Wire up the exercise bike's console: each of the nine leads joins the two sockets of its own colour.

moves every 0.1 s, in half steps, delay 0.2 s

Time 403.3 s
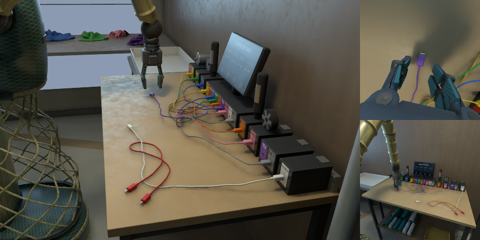C526 R473616582500600500598500521057e430452547

hold
hold
hold
hold
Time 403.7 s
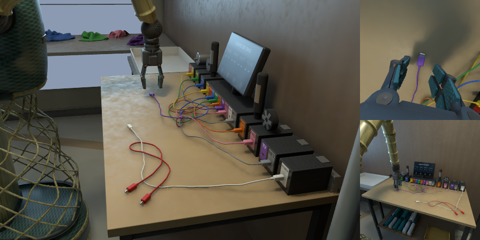C526 R473616582500600500598500521057e430453547

R500512500490496497475
R500524500483494495474
R498538501481492495500
R499546498483494495496
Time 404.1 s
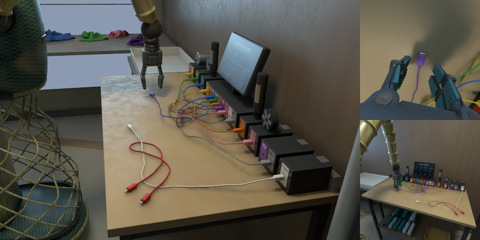C526 R473618582501600496597500523045e429454555

R499538496488496497500
R501522496
R501508498
hold
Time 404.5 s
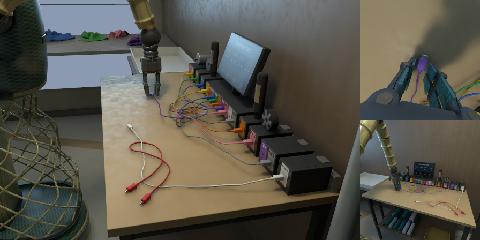C526 R473626581504599486597500526030e429459568

R500502500500500500470
hold
hold
hold
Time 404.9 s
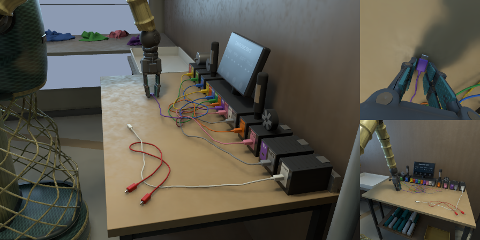C526 R473626581504599486597500526019e429459568

hold
hold
R498486493504502501500
R500468485508502502500
R501440471515506504500
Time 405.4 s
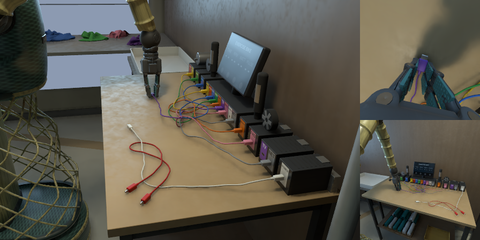C526 R473625581504599487597500525019e429458566

R502422459519510505500
R506416446515512504500
R506420436510514503500
R509424432504518501500
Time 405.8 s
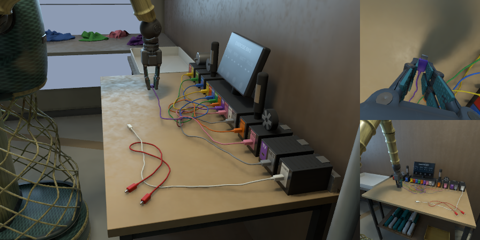C526 R473610572501600498598499519019e426448541

R508428428499520502500
R511430426498520501500
R511432424498520499500e447464449
R514438421500522500500e450468452
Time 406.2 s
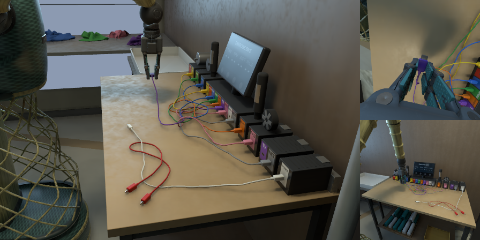C526 R475595557500600500600500505019e416439523

R515444417500524500500e457474452
R519452412498524499500e465482452
R520462408498526499500e470488457
R521470404498528499500
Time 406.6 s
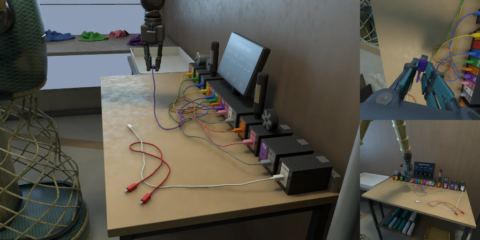C526 R478582539500600501599500488019e406433511

R523476405498528499500
R525478403498530501500
R525480403498530501500
R527486404498530499500
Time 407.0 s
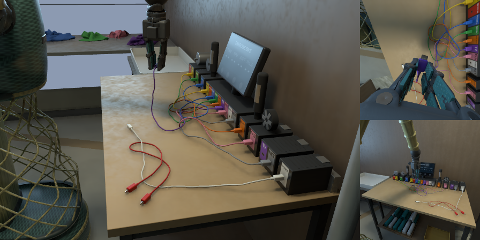C526 R483577518500600500594500467019e402432502

R531494405498530499500
R537504406498532499500
R544516410498532499500
R547530415498532499500
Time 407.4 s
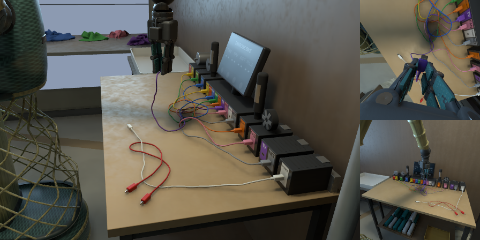C526 R489575497500600500584500446019e403435495

R550538420498532499500
R551540422499532498500
R551540422499532498500
R553542425499532498500
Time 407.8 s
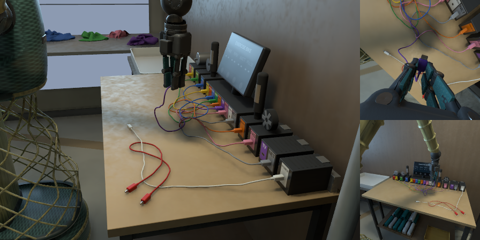C526 R500583479500600500569500428019e413443490

R556544426499530498500
R567546433500530500500
R576546437500530500500
R588550446499526498500
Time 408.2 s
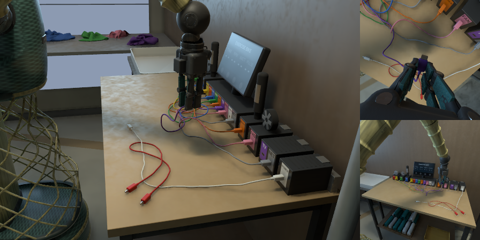C526 R512592462499600500550501414019e425455485

R598550457499524498500
R604550465499522498500
R607552470499520498500
R598558474499518498500
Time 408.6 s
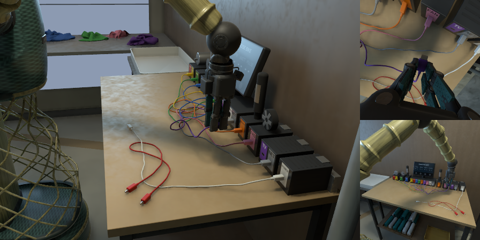C526 R533602451499600500533500406019e441475483

R581562482501514498500
R553558493499508496500
R530548504499504496500
R513528507
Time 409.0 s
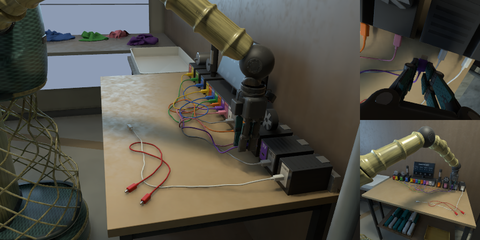C526 R550615446499600500523500403019e452498483

R503512505
R501504504
hold
R499498502
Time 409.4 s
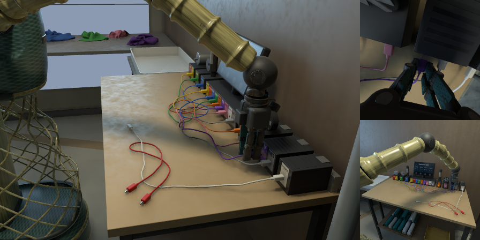C526 R552619447500600500522500402019e454501483

hold
hold
hold
R501498502498500506500
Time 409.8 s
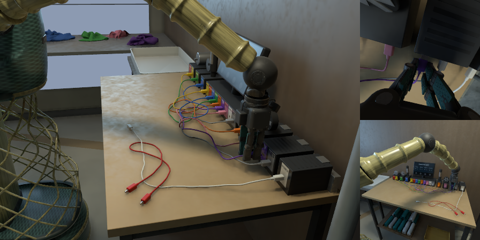C526 R552619447500600500522500403019e454501483

R505496503497500510500
R507496504498500508500
R507498504
R510498503
